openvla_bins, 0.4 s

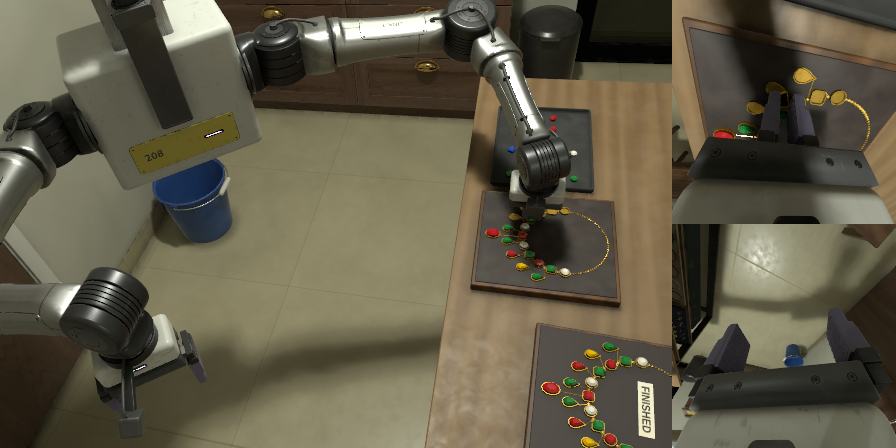R -232 210 784, 13 66 74, -91 37 -18, 94. L 389 -30 1177, 19 45 88, 96 9 -25, 13. Camera 1742, -13 -66 -74

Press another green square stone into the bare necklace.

128 128 128 128 128 128 255 128 128 128 128 128 128 75
